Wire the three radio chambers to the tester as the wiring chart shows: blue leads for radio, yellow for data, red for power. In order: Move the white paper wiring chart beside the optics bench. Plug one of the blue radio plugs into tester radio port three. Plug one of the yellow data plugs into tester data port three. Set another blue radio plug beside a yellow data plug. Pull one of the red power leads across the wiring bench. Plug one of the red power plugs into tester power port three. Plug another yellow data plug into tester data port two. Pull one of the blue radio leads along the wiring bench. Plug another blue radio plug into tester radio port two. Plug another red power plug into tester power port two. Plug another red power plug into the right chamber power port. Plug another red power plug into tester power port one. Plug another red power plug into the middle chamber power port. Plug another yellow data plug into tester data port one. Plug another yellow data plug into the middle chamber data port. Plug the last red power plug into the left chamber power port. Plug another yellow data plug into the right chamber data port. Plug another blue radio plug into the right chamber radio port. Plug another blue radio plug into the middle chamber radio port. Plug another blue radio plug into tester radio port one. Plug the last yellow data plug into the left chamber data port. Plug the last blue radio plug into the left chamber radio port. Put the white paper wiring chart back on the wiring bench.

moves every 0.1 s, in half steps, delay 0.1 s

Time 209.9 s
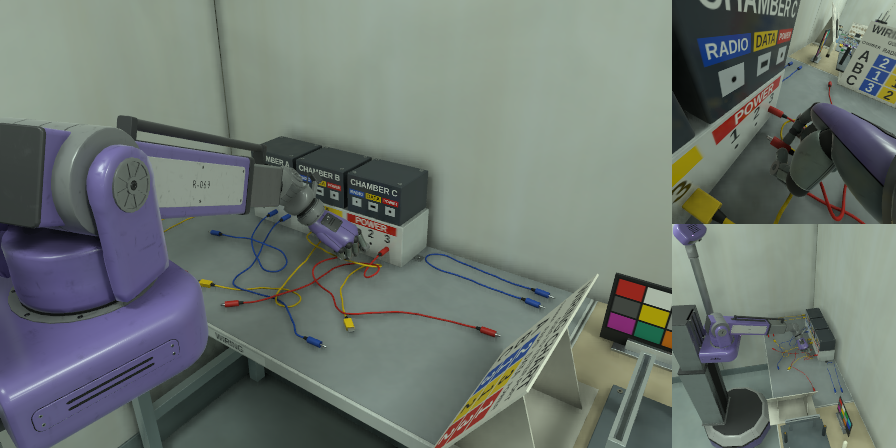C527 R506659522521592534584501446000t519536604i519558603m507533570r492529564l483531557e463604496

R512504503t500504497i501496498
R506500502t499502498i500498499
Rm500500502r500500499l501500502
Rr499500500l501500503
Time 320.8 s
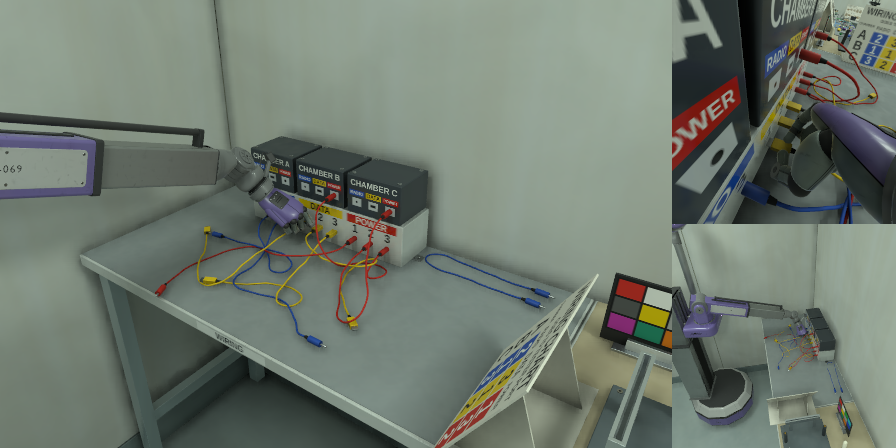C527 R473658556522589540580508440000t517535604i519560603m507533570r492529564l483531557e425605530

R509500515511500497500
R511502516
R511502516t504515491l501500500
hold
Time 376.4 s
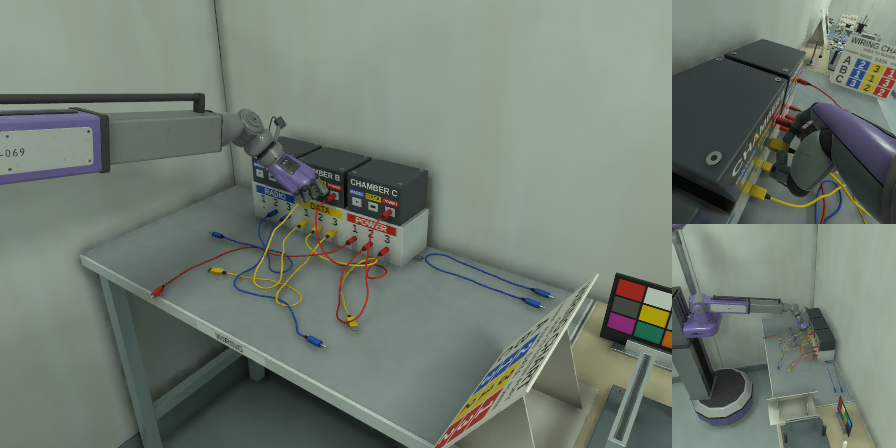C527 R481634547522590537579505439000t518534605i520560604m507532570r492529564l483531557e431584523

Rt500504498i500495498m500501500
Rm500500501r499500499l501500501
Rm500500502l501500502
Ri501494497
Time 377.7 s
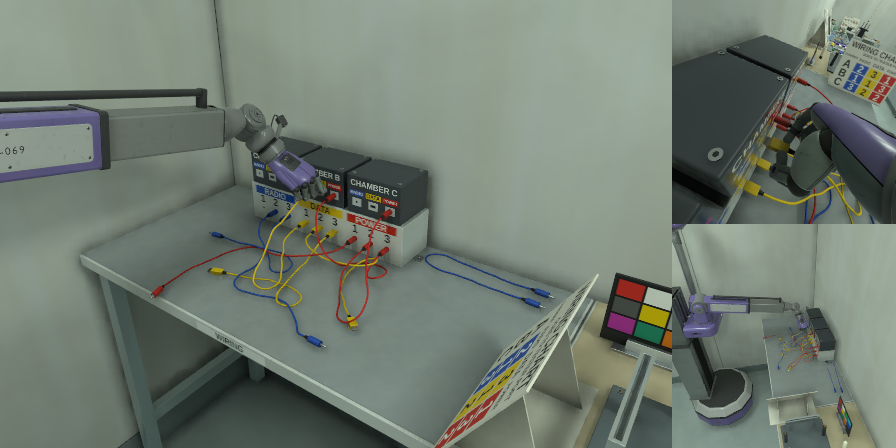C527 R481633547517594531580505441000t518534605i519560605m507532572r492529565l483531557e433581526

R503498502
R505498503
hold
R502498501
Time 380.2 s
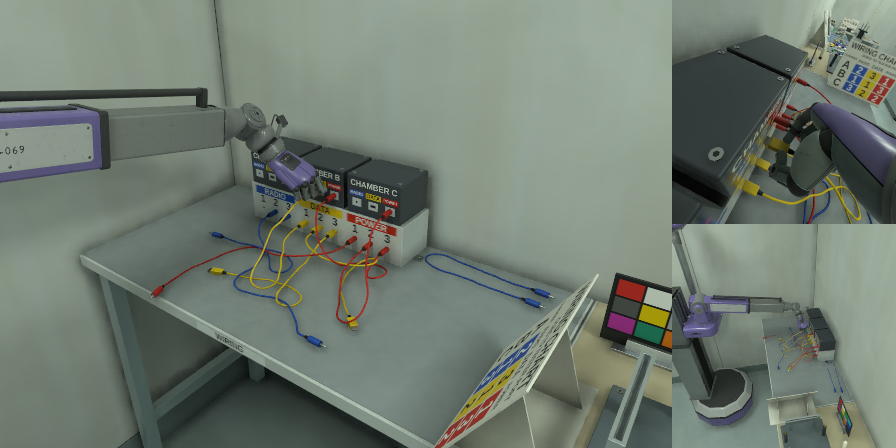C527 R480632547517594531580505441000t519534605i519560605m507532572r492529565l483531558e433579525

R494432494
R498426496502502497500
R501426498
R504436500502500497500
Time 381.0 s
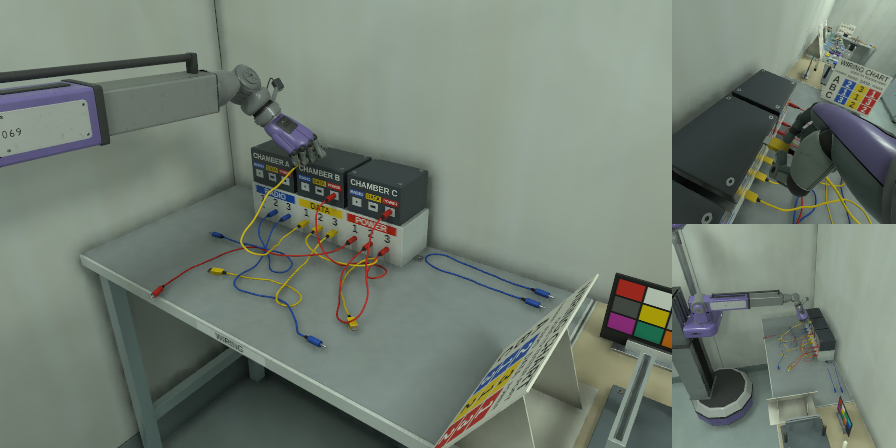C527 R482611549519593532580504441000t519534605i519560605m507532572r492529565l483531558e434563528

R533506542
R521514527t499505497i501493496
R511518512t499504498i501494497
R503518502
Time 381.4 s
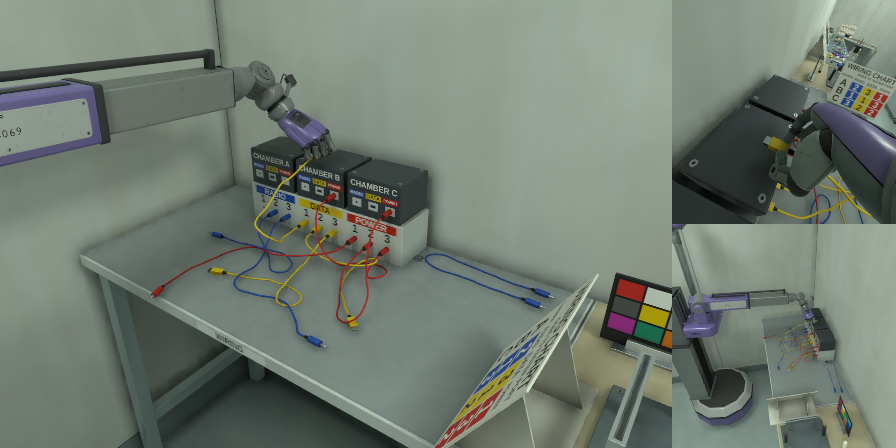C527 R488613557519593532580504441000t518534605i519560605m507532572r492529565l483531558e439565534

R501512498
hold
R499500497
hold
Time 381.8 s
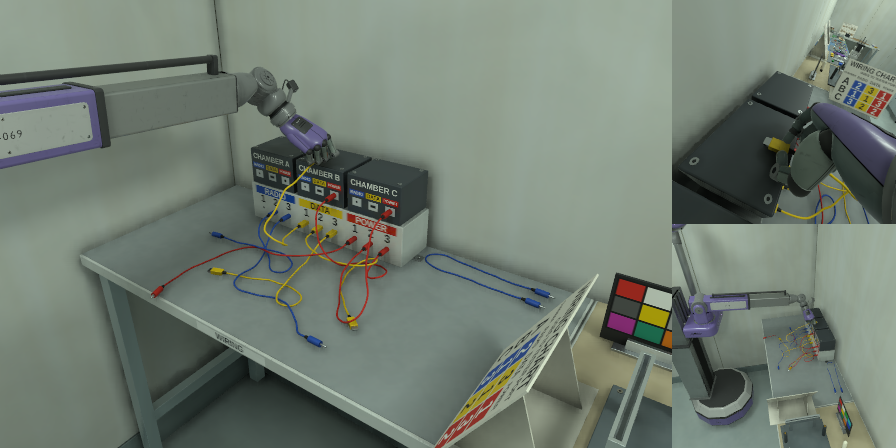C527 R488615557519593532580504441000t518534605i519560605m507532572r492529565l483531558e439567535

hold
hold
hold
R501504498
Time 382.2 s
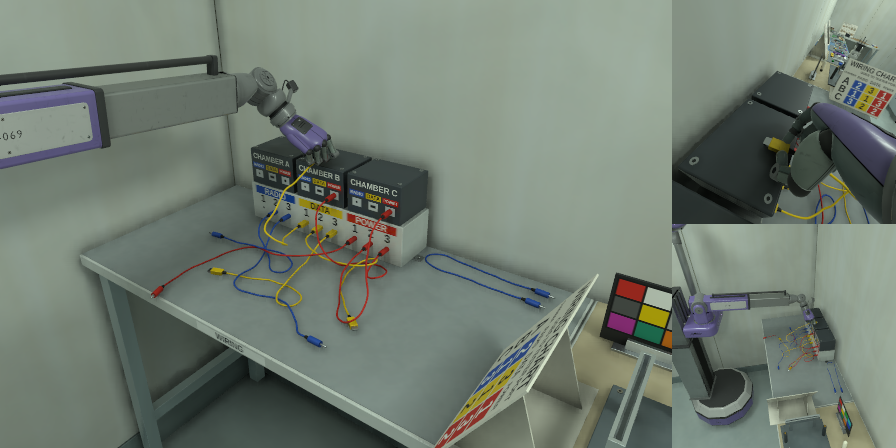C527 R488615557520593532580504441000t518534605i519560605m507532572r492529565l483531558e439567535

R501510498t500503498i501495497m500501502r500501500l501500502
R499512497m500501503r500501501l501500503
R499508497t500502499i501496498m500501504r500500502l501500504
R499506497t500502499m500500504r500500502
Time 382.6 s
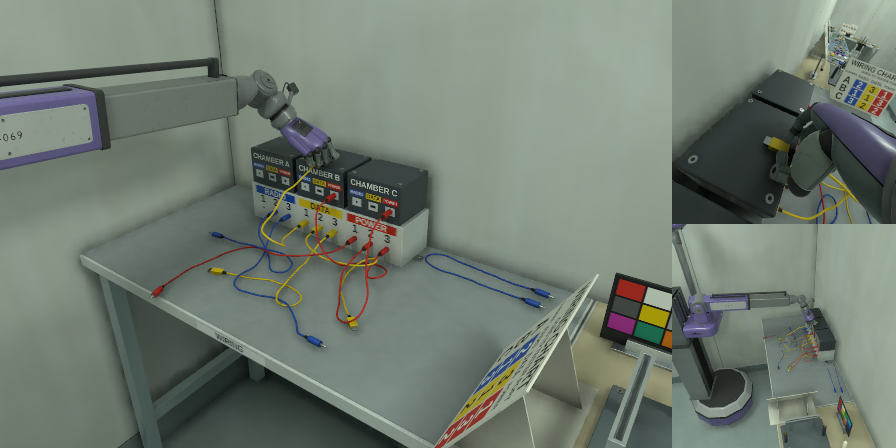C527 R488617557520593532580504441000t518534604i519560604m507533574r492530567l483531559e439568535

Rm500500503l500500503
hold
Rt499503499i500495498
Rm500500499l501501500
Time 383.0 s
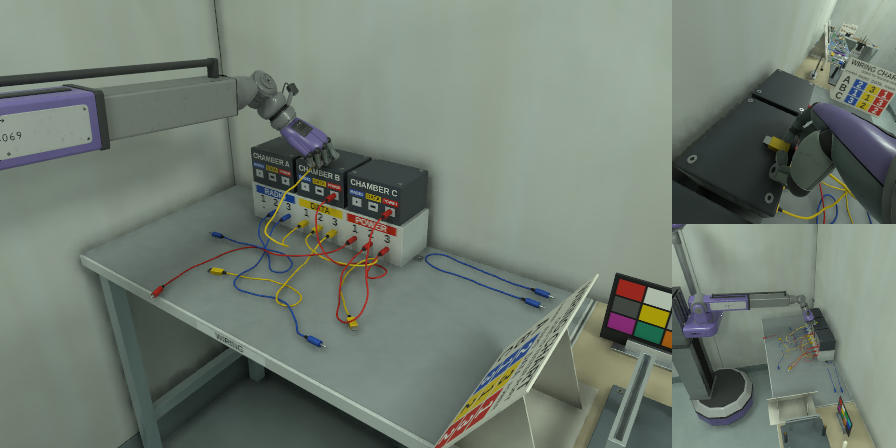C527 R488617557520593532580504441000t518534604i519560604m507533577r492530569l482530562e439568535

Rm500500498r500500498
R499506497
Rl501500500
Rr499500498
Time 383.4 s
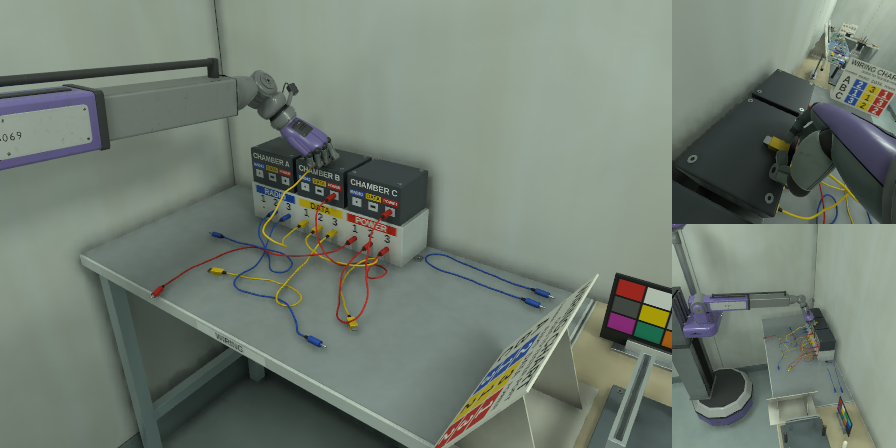C527 R488617557520593532580504441000t518534604i519560604m507533576r492530568l483531561e439568535

hold
Rt500505498i502493497
Rt500509496i502491495m500500498r500500497l501500500
Ri502490494m500500497r500500496l501500498
R501504498m500500496
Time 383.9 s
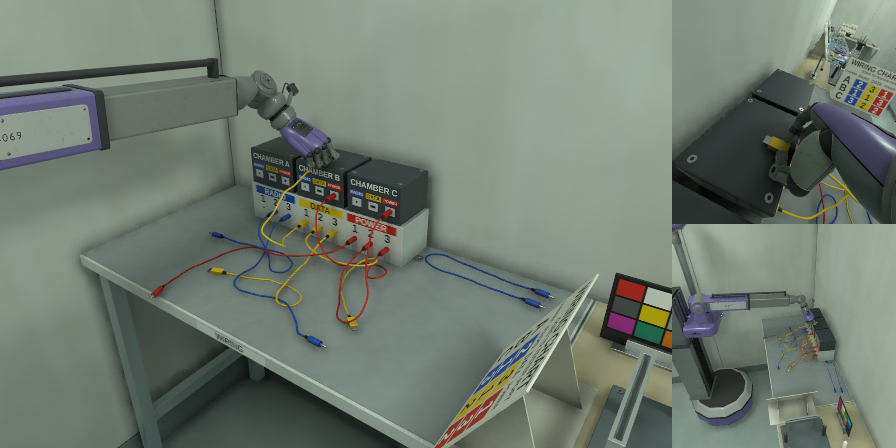C527 R488617557520593532580504441000t519534604i519560604m507533574r492530567l483531560e439568535

R501500498i501490495r500500496l501500498
R501494498t500509496
R499484494
R493474489t500508496i501492496m500499499
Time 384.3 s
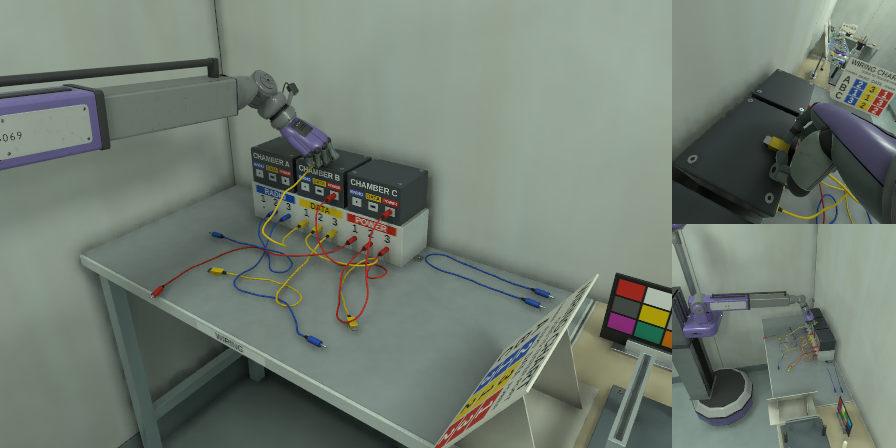C527 R488616557519593532580504441000t518534605i519559604m507533571r492529564l483531557e439568535

R484470476t500505497i501494497l501500500
R472474461t500504497i501495497
R462484448m500500501r499500500l501500501
R459500441l501500502
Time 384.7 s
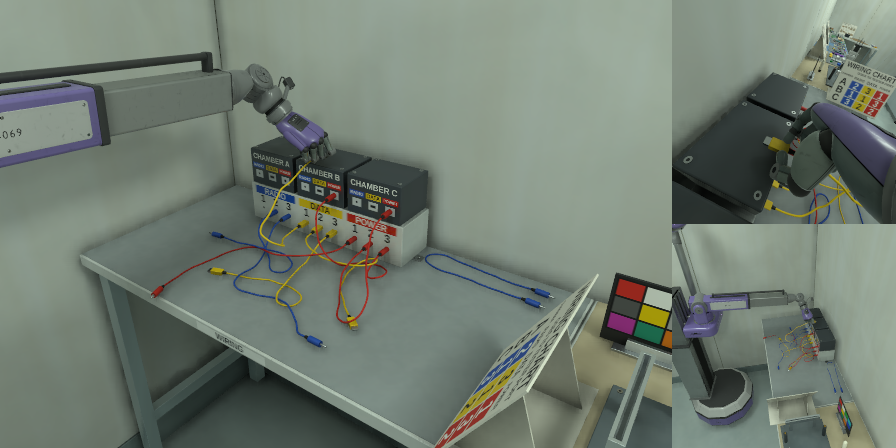C527 R484612553520593532580504441000t518534605i519560604m507532570r492529564l483531557e434564528

R464518449500502500500t500504498m500501502
R478534467503502499500
R490548486m500500501
R497564498504500498500
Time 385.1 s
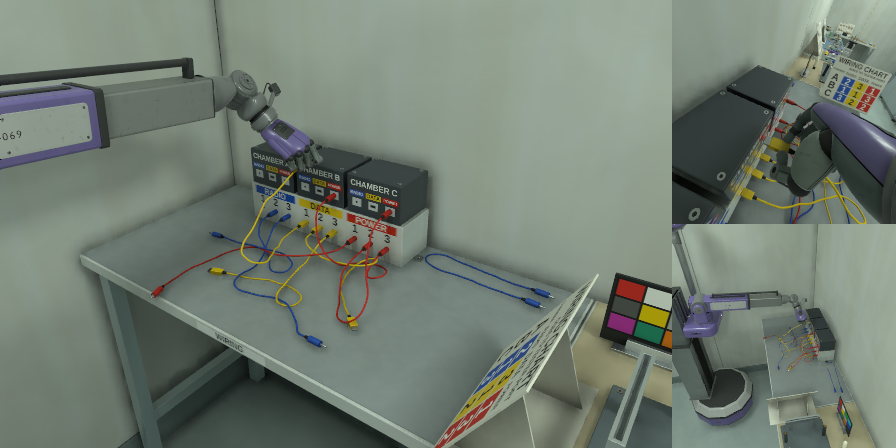C527 R478616545520592533580504440000t518534605i519560604m507533572r492529565l483530558e429569521

R499568502506502499500
R500566500
R503552499504502500500t500505497i501493497
R504538498503500499500t500504497i501494497
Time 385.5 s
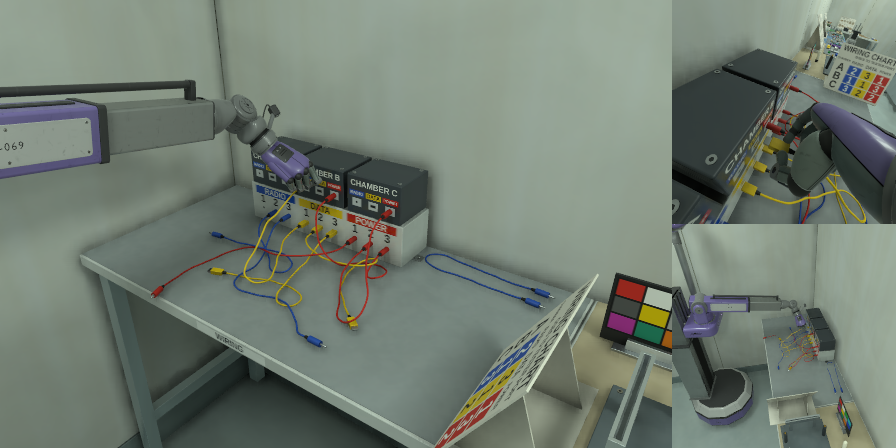C527 R478629545521591535579505439000t518534605i519560604m507532572r492529565l483530558e429580522

R504524498
R502512497t500504498
R501504498
R499500497
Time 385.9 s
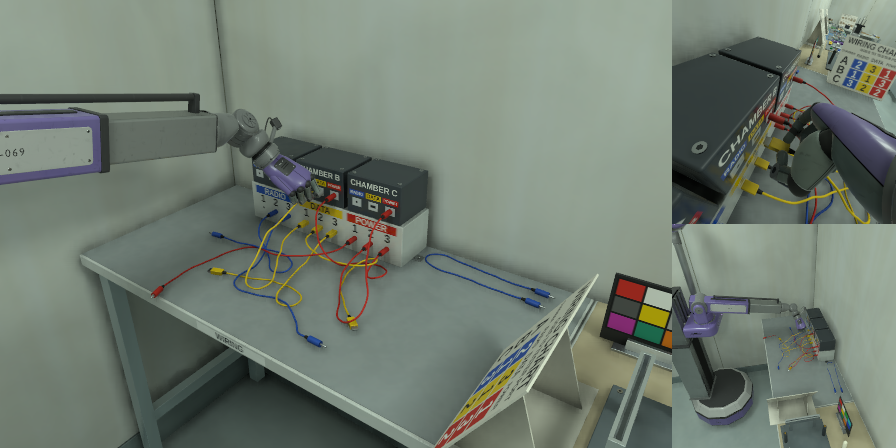C527 R479634545522591536580505440000t518534605i519560604m507532572r492529565l483530558e430584521

hold
hold
hold
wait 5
R507496504497500505500
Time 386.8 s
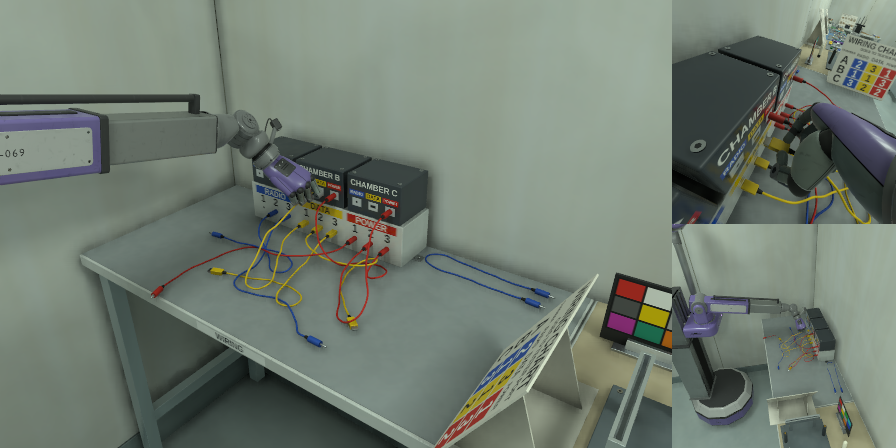C527 R479634545522591536580505440000t518534605i519560604m507532572r492529565l483530558e429584521

R512494510494498510500
R514494511
R509496508
R504498505
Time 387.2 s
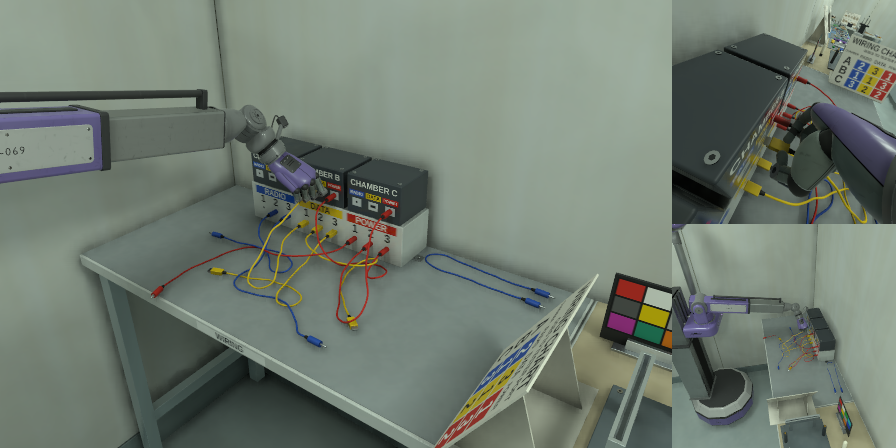C527 R481634547517593534580507440000t518534605i519560604m507532572r492529565l483530558e433582524

R504496505
R503496502
R503498502
hold
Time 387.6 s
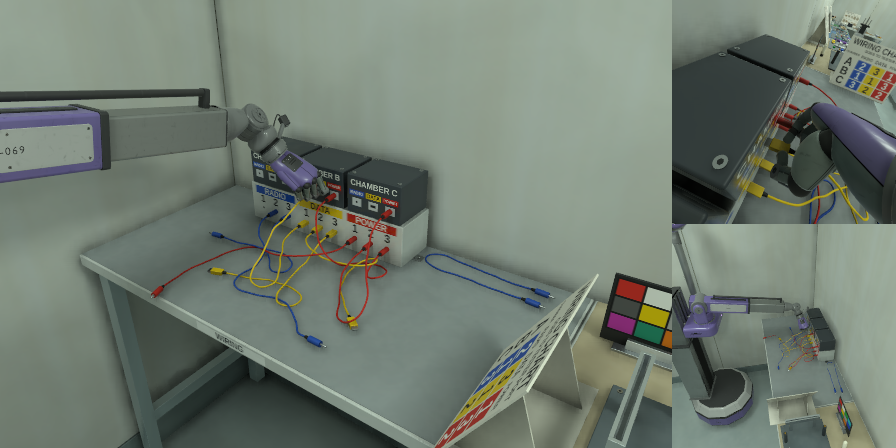C527 R482634548517593534580507440000t517534605i519560604m507532572r492529565l483530558e434582525

Rt501506497i501493496m500500499
Ri502492496r500500498l501500500
Rt502507496m500500498
Rt502508496i502491495l501500499
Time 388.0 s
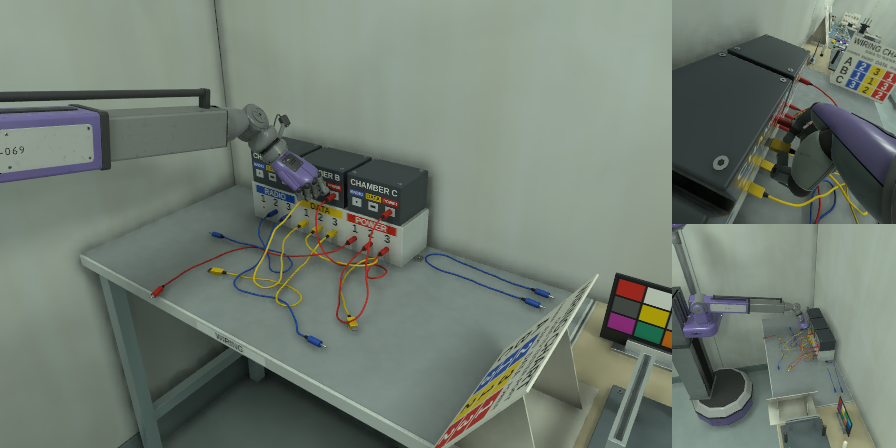C527 R482634548517593534580507440000t517534604i519560604m507532571r492529564l483530558e434582525

Rt502509495i502490494
Ri501490494
hold
hold
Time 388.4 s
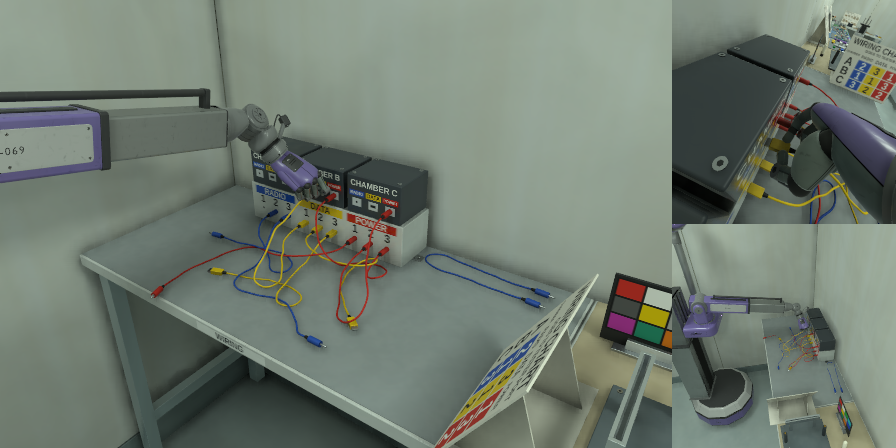C527 R482634548517593534580507440000t517534604i519560604m507532570r492529564l483530557e434582525

hold
hold
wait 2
R500500500t502511494i502489494
R501502503503500499500t502515491i503485490
